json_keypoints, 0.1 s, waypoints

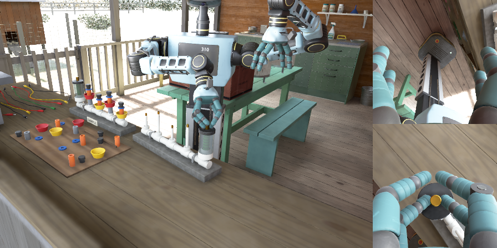R 554 168 1085, 59 29 -75, 45 -90 0, 4, tips 18 -12 130, 19 8 129, -19 14 129, -19 -12 129. L 345 339 1255, 0 0 -100, 64 -77 0, 112, tips 19 66 131, 19 -66 131, -19 -66 131, -19 66 131. Base. Camera 1413 355 1465, -88 -27 -40, -31 95 3
{"right": {"points": [483.0, 132.6, 1175.0, 548.2, 178.6, 1084.6, 559.0, 156.9, 1084.6], "thumb": [18.4, -12.0, 129.7], "index": [18.6, 8.4, 129.1], "middle": [-18.6, 14.2, 128.9], "ring": [-18.6, -12.4, 128.9]}, "left": {"points": [344.2, 339.4, 1375.1, 387.0, 288.8, 1255.4, 302.5, 389.8, 1254.9], "thumb": [18.6, 66.1, 131.0], "index": [18.6, -66.1, 131.1], "middle": [-18.6, -66.1, 131.1], "ring": [-18.6, 66.1, 131.0]}, "base": [0.0, 0.0, 0.000]}

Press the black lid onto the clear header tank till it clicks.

{"right": {"points": [486.3, 133.9, 1164.6, 552.0, 176.9, 1073.3, 560.8, 159.0, 1073.4], "thumb": [18.4, -6.3, 127.7], "index": [18.6, 0.7, 125.4], "middle": [-18.6, 2.2, 125.8], "ring": [-18.6, -0.9, 125.9]}, "left": {"points": [347.9, 340.5, 1374.3, 389.5, 289.4, 1254.4, 306.1, 391.3, 1254.3]}, "base": [-0.3, 0.0, 0.000]}
